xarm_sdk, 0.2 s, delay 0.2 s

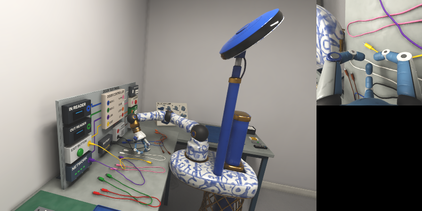R 406 52 69, -50 22 -84, 77 -34 -54, 23, tips 0 -20 132, 17 10 133, -17 10 133. Base. Camera 137 1055 663, 19 -95 -24, -97 -22 8
arm.set_servo_cartesian([405.7, 51.7, 68.7, -147.0, 0.1, 65.9])
arm.set_gripper_position(140)
arm.move_thumb(0.0, -19.8, 132.3)
arm.move_index(17.1, 9.9, 132.5)
arm.move_middle(-17.0, 9.5, 132.7)
base.move(0.0, 0.0, 0.0)

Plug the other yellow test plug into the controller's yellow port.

arm.set_servo_cartesian([405.7, 52.3, 55.4, -147.4, 0.0, 72.7])
arm.set_gripper_position(139)
arm.move_thumb(0.0, -19.0, 132.8)
arm.move_index(17.8, 9.9, 132.6)
arm.move_middle(-17.5, 10.0, 132.5)
base.move(0.1, 0.0, 0.0)
